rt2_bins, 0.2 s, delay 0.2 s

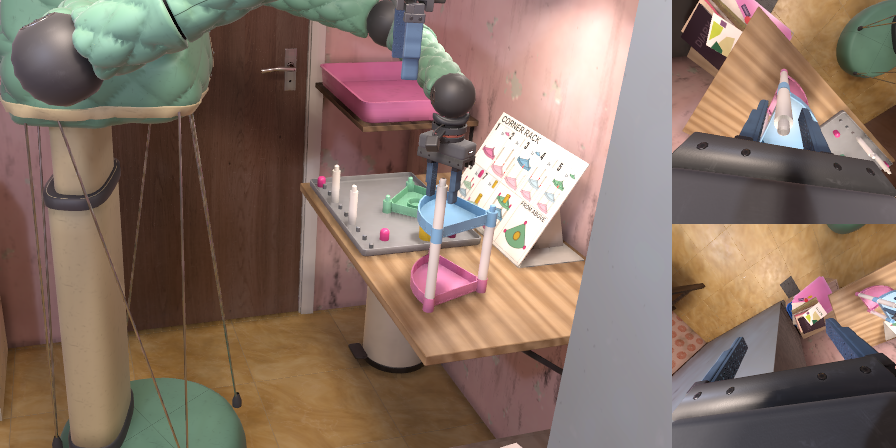R 524 -764 1463, 0 0 -100, 0 100 0, 110. L 686 -305 1080, 0 0 -100, -72 70 0, 44. Base. Camera 382 -1832 1712, 5 91 -42, 100 -3 5

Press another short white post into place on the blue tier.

0 128 127 128 128 128 128 0 125 140 151 128 128 128 154 128 128 128
